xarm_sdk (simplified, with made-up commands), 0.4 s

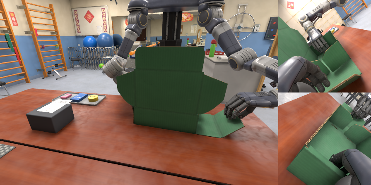R 475 -101 732, 0 2 -100, -1 100 2, 43, tips 15 18 124, 21 77 126, 4 75 125, -12 76 122, -28 78 110. L 492 265 766, -2 -42 -91, 3 90 -43, 16, tips 15 -32 124, 21 -64 125, 4 -61 125, -12 -62 122, -28 -63 109. Base. Camera 1011 24 1052, -90 -22 -38, -24 97 -2
right.set_servo_cartesian([474.9, -100.8, 732.1, 179.0, 0.0, -179.2])
right.set_gripper_position(382)
right.move_thumb(15.3, 18.2, 124.1)
right.move_index(21.0, 77.3, 125.7)
right.move_middle(4.0, 75.4, 125.4)
right.move_ring(-12.2, 76.2, 121.7)
right.move_little(-27.7, 77.6, 109.7)
left.set_servo_cartesian([492.3, 265.5, 766.3, -154.8, -0.2, 177.7])
left.set_gripper_position(143)
left.move_thumb(14.9, -31.8, 124.4)
left.move_index(20.5, -64.4, 124.9)
left.move_middle(4.3, -61.5, 125.3)
left.move_ring(-12.2, -61.7, 121.6)
left.move_little(-27.7, -63.1, 109.4)
base.move(0.0, 0.0, 0.0)

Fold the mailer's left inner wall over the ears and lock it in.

right.set_servo_cartesian([474.4, -101.0, 723.9, 180.1, -0.1, -179.3])
right.set_gripper_position(413)
right.move_thumb(15.4, 18.3, 124.1)
right.move_index(20.1, 80.3, 126.7)
right.move_middle(4.8, 78.6, 126.4)
right.move_ring(-12.1, 76.3, 121.7)
right.move_little(-27.9, 77.5, 109.6)
left.set_servo_cartesian([493.8, 265.0, 764.5, -154.9, -0.1, 177.8])
left.set_gripper_position(28)
left.move_thumb(14.9, -39.2, 124.4)
left.move_index(20.5, -59.5, 124.9)
left.move_middle(4.3, -53.4, 125.4)
left.move_ring(-12.2, -53.7, 121.6)
left.move_little(-27.9, -53.3, 109.5)
base.move(0.0, 0.1, 0.0)
